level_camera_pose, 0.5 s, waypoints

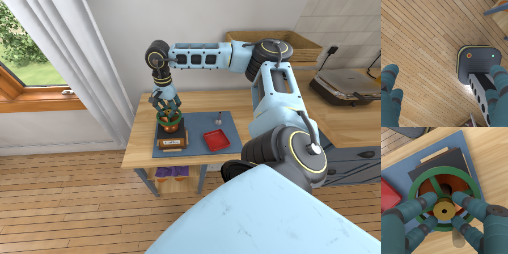R -93 384 414, 0 100 0, -94 0 34, 18, tips 18 -17 131, 19 17 131, -19 17 131, -19 -17 131. L -457 332 -153, 0 100 0, 70 0 72, 112, tips 19 66 131, 19 -66 131, -19 -66 131, -19 66 131. Base. Head -46 50. Camera 1377, 0 76 65, 100 0 0
R477596353500600500406500534018t500500500i500500500m500500500r500500500 L386583212500600500570500572112t500500500i500500500m500500500r500500500 B500500500 E500500

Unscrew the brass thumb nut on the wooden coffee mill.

R477594354500600500498500600017m500500499r500501500
